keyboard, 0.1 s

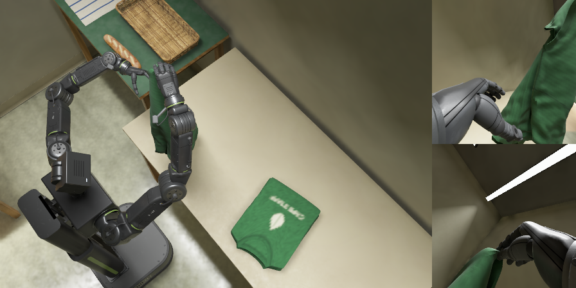R -238 1216 801, -34 26 90, -10 -97 24, 0, tips 11 37 105, 19 43 106, 3 43 107, -11 38 103, -23 40 92. L -369 1648 981, 35 39 -85, -93 25 -26, 69, tips 13 1 105, 18 -81 105, 3 -81 105, -10 -81 102, -23 -80 90. Base. Camera 2030, -4 92 40, 100 4 0

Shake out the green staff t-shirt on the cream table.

R> a1 f1 w1 q2 L> d2 r2 k2 e1 j1
